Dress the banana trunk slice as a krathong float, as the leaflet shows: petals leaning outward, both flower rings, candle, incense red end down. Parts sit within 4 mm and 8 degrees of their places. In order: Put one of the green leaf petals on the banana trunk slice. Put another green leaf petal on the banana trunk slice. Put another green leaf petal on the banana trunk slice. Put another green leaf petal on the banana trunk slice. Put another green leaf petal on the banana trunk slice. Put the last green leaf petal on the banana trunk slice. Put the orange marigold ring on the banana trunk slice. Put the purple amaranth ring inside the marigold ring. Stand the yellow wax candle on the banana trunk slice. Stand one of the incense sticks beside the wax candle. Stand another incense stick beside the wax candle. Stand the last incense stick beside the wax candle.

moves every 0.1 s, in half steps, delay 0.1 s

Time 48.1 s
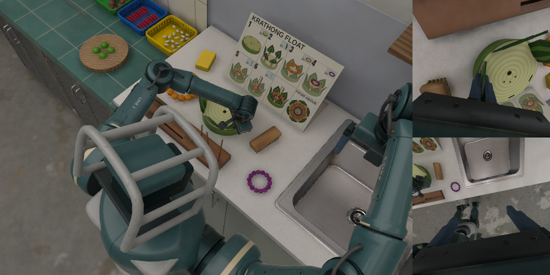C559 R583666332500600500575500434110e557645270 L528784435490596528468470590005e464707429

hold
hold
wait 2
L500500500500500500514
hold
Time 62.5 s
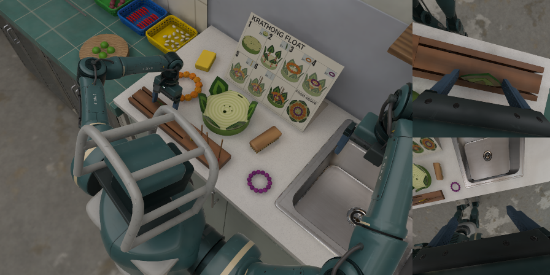C559 R583666332499600500575500434110e557645270 L457788457477593473425500566095e410710435

L500500502500500500480
hold
hold
hold
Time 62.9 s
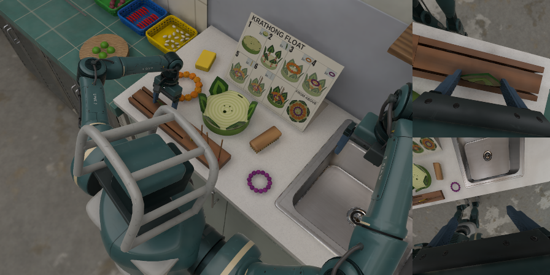C559 R583666332499600500575500434110e557645270 L457788458477593473425500566085e411710435

hold
hold
L500488500
L500472498
L498452498
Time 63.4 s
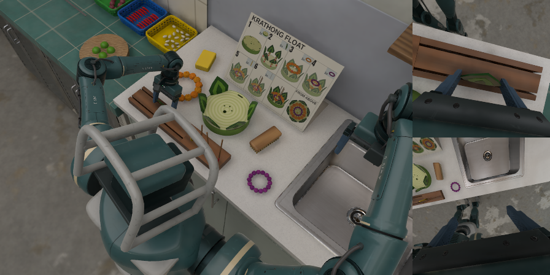C559 R583666332499600500575500434110e557645270 L457785458477593473425500566085e410709435

L500436498500502500500
L513434507500510502500
L530440517498522502500
L558446535498544502500e572474513
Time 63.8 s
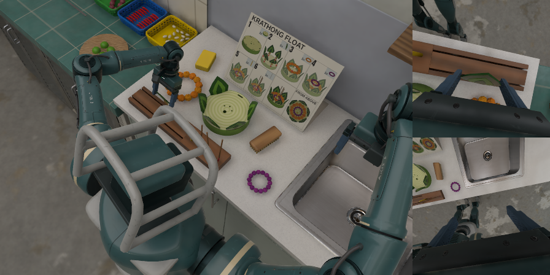C559 R583665332500600500575500434110e557645270 L460771459474593475431500572085e411705435

L579452547500566502500e598472513
L585458548500578502500e601478506
L579464545500582500500e591482501
L572466541500584500500
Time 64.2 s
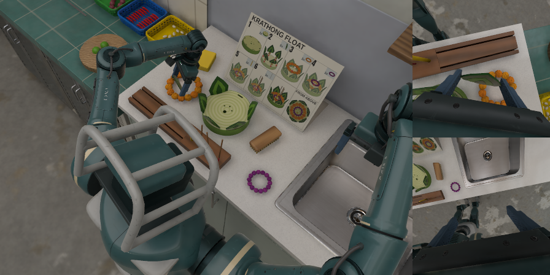C559 R583666332500600500575500434110e557645270 L477762469464593492479500598085e432700437

L572470537500584500500
L572474533502584500500
L571474529502584502500
L571474525502584502500
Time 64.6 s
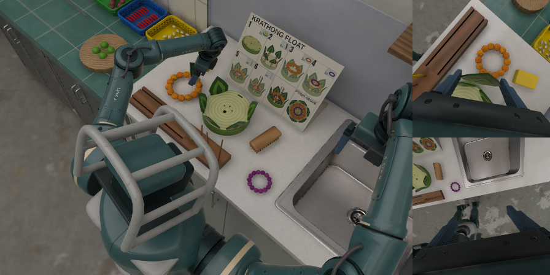C559 R583666332500600500575500434110e557645270 L493755477465592516542500591085e445697435

L573476523500584500500
L576480519500584500500
L580484512502582500500
L582488500502582500500
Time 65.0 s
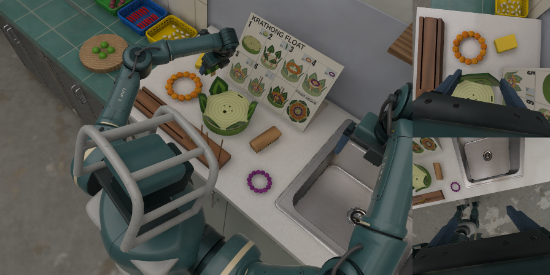C559 R583666332500600500575500434110e557645270 L509751481481592534588500548085e450695433

L583494490502584500500
L583512484502584500500
L581532482502584500500
L573562483500584500500
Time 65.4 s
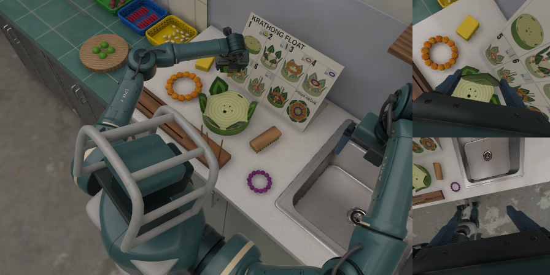C559 R583666332500600500575500434110e557645270 L528753478506592540599500486085e454697433

L557586484500580500500
L535592491500566498500
L518584494500550498500e494540505
L506560497500528498500
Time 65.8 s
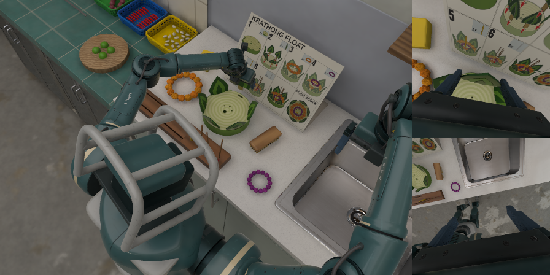C559 R583666332500600500575500434110e557645270 L537772476524591532580500440085e454707434

L502534500502512498500
L500514500500504500500
hold
hold
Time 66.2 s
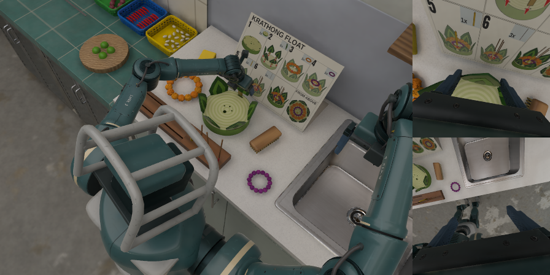C559 R583666332499600500575500434110e557645270 L537776476527591531576500435085e454709434

hold
L500502500
L502506502
L502510504
L502512504
L500512502
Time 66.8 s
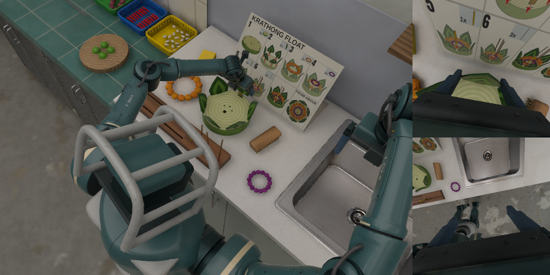C559 R583666332499600500575500434110e557645270 L537778476526591531576500435085e455711433

L500512500
L498510500
L500510500
L500512500
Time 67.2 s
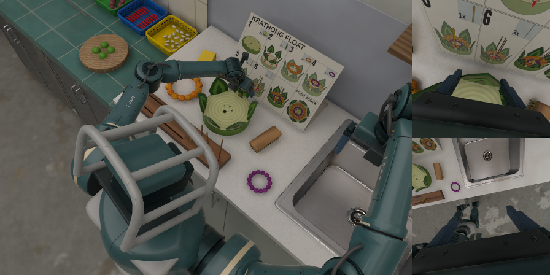C559 R583666332499600500575500434110e557645270 L537780476527591531576500435085e455711433

L500512500
L500512500
L500512500
L500510500
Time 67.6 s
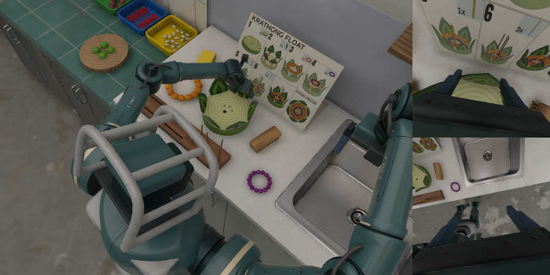C559 R583666332500600500575500434110e557645270 L537783476526591531576500435085e455713433

L500510500
L500510498
L500512498
L500510500
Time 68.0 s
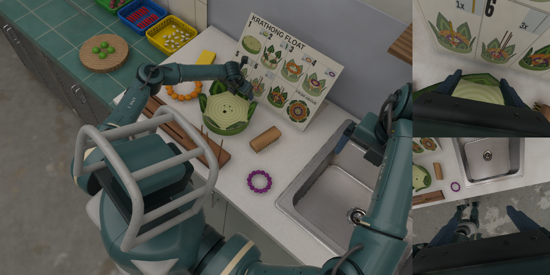C559 R583666332500600500575500434110e557645270 L537785476527591531576500435085e456714433

L498508500500500500500
hold
L500502502
L500502500
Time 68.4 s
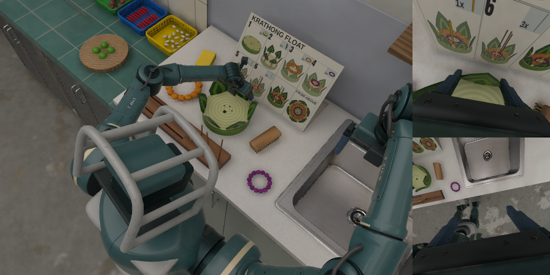C559 R583666332500600500575500434110e557645270 L537785476527591532576500435085e456714433

hold
hold
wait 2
L500502500500500500510
L500502500500500500507
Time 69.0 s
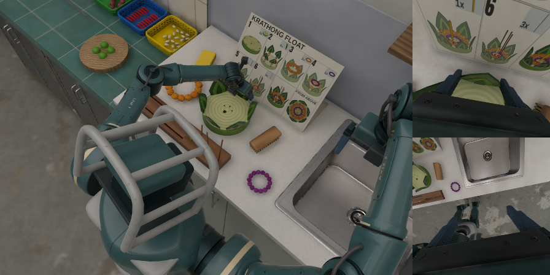C559 R583666332500600500575500434110e557645270 L537785476527591532576500435086e456714433

hold
L500498500
hold
L496488496
L493476491
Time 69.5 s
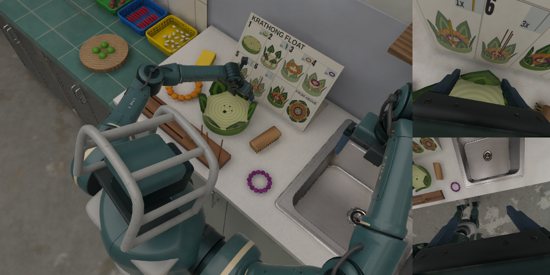C559 R583666332499600500575500434110e557645270 L537785476527591532576500435092e455714433

L487454485
L480436480500500500474
L465422475498496502500
L447418473494494505500
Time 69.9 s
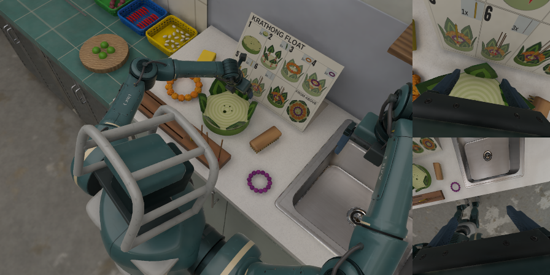C559 R583666332499600500575500434110e557645270 L533774472527591532577500436086e447706435

L420436484489488507500
L393468498485480512500
L381498516481476514500
L380518530477474514500
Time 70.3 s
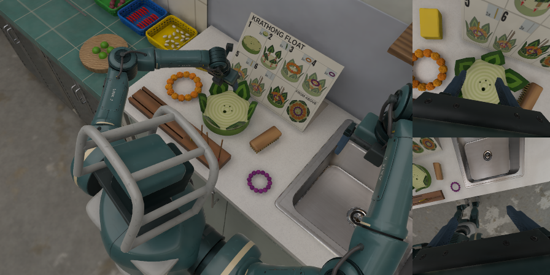C559 R583666332499600500575500434110e557645270 L514762470518595527583500445066e431700437

L386528543475472514500
L395530556475470512500
L404532566475472510500e490516501
L412536571479476508500e504518502
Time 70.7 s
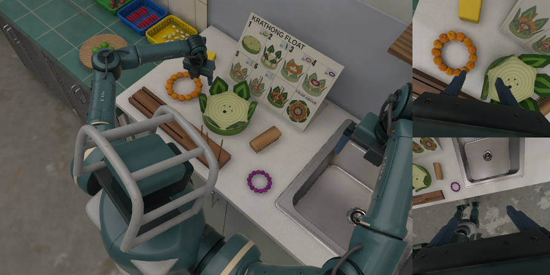C559 R583666332499600500575500434110e557645270 L490768480505599511593499464066e423704437

L430548561484482506500e514526503
L450558545490488505500
L472550525
L489534511
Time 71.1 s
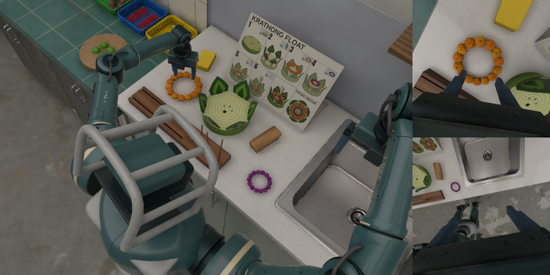C559 R583666332500600500575500434110e557645270 L476779492500600500597500475066e427710437

L498516502500500500500
hold
hold
L502512500
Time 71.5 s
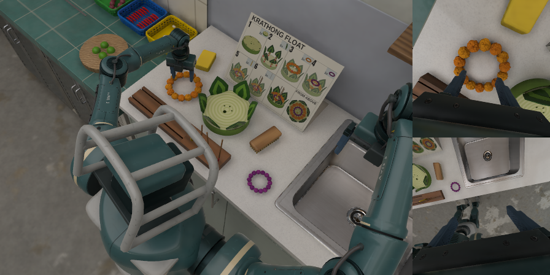C559 R583666332500600500575500434110e557645270 L476782492500600500597500475066e427711437

L502526502
L502540502
L500546500
L500546500
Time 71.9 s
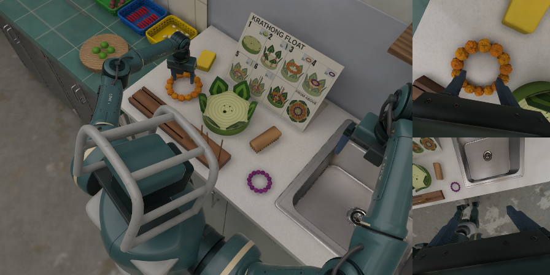C559 R583666332499600500575500434110e557645270 L476789492500600500597500475066e430715437

L502540500
L500528500
L500518500500500500519
L500508500
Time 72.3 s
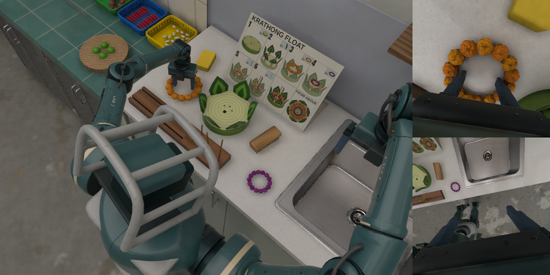C559 R583666332499600500575500434110e557645270 L476796492500600500597500475066e432718437

hold
hold
hold
hold
hold
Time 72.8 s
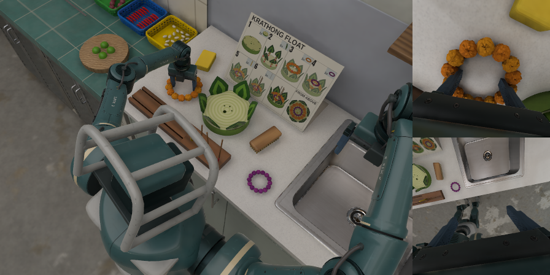C559 R583666332500600500575500434110e557645270 L476797492500600500597500475081e432719437

hold
L500488500
L500472500
L500452500
L500434498
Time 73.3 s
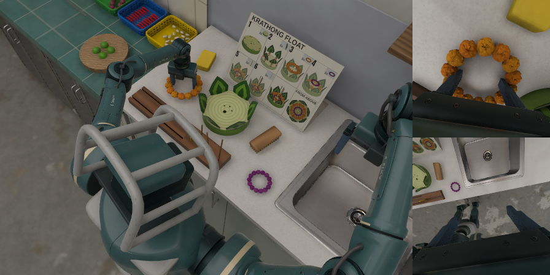C559 R583666332499600500575500434110e557645270 L476791492500600500597500475081e430716437

L506412497
L514398495
L533392485
L554398475e524448498
